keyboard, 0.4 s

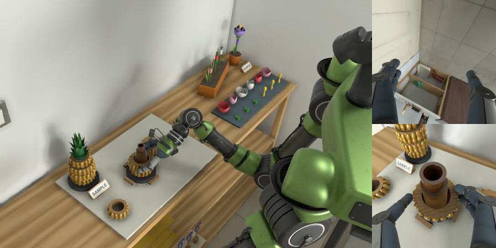R -83 1072 996, -71 70 5, 5 -1 100, 86, tips 0 -51 145, 12 48 146, -12 57 147. L -328 1082 293, -45 88 -16, 82 33 -47, 126, tips 0 75 145, 12 -74 147, -12 -74 147. Camera 1953, 5 67 75, 100 -7 0

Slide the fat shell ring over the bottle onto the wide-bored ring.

R> d40 r30 w30 k1 e2 l5 z29 thumb 0 -13 0 index 0 17 0 middle 0 11 0
